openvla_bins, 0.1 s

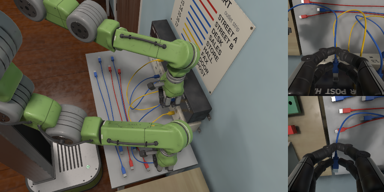R 61 244 803, -10 53 84, -19 -84 51, 0, tips 19 -2 146, 18 6 147, -18 11 146, -18 -12 146. L 86 18 818, -10 54 84, -28 -82 50, 0, tips 18 2 147, 18 -6 147, -18 -12 146, -18 11 145. Base. Camera 925, 10 -54 -84

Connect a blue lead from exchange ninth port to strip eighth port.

128 128 128 128 128 128 0 128 128 128 128 128 128 128 128 128 128 128 128 128 128 128 128 128 128 0 128 128 128 128 128 128 128 128 128 128 128 128 128 128 128
